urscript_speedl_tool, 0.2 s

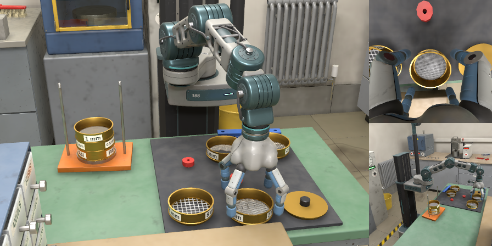R 151 646 914, 0 100 0, 74 0 -67, 127, tips 0 -72 157, 73 0 157, 0 74 158, -74 0 158. Base. Camera 707, 0 45 89, 100 0 0

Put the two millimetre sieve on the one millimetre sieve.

speedl(in_tool([-0.003, -0.001, 0.070, 0.00, 0.00, 0.00]), a=5)
rq_move(67)
set_thumb([0.000, 0.018, 0.000])
set_index([-0.022, 0.000, 0.000])
set_middle([0.000, -0.017, 0.000])
set_ring([0.012, 0.000, 0.000])
set_base([0.000, 0.000, 0.00])
